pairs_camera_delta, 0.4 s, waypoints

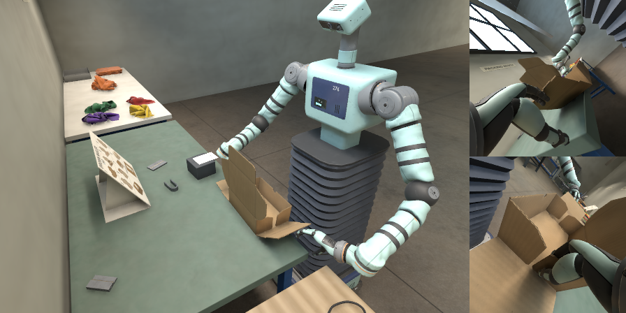R 22 172 1252, 4 87 50, 43 43 -79, 0, tips 13 36 104, 17 45 105, 3 45 105. L 248 300 939, -46 48 75, 61 78 -12, 66, tips 13 0 105, 18 -78 105, 4 -79 105. Base. Camera 1576, -4 -87 -50

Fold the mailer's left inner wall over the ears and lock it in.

R: position x=+0 y=+5 z=+4 rotation rx=+0.2 ry=+0.2 rz=-0.2 thumb thumb_x=+8 thumb_y=+28 thumb_z=-16 index index_x=-1 index_y=-18 index_z=-9 middle middle_x=+1 middle_y=-7 middle_z=-3 | L: position x=-30 y=-58 z=+18 rotation rx=-3.9 ry=+8.7 rz=-0.5 grip=+1 thumb thumb_x=+0 thumb_y=+0 thumb_z=+0 index index_x=+0 index_y=-1 index_z=+0 middle middle_x=+0 middle_y=+0 middle_z=+0 | base forward=+0 left=+0 turn_left=+0.0
